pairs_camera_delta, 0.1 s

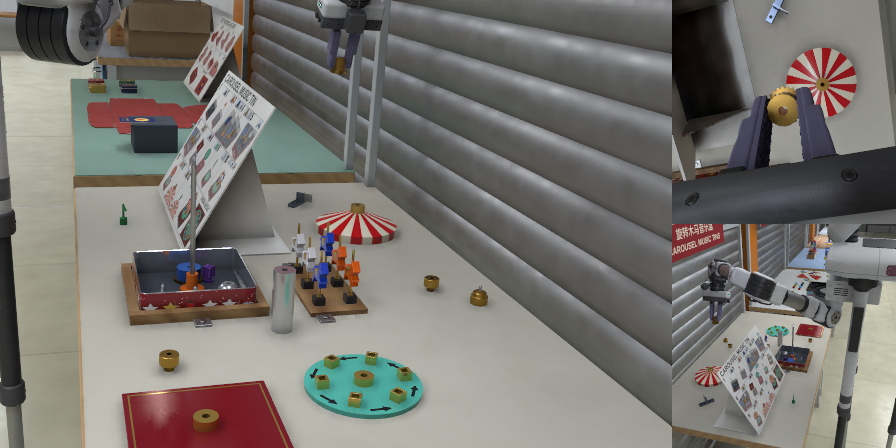R 7 -300 1471, -19 76 63, 95 -3 32, 21. Base. Camera 509, 7 -95 -31

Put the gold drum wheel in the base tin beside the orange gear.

position x=+0 y=+0 z=+0 grip=-21 | base forward=-3 left=-2 turn_left=+0.0
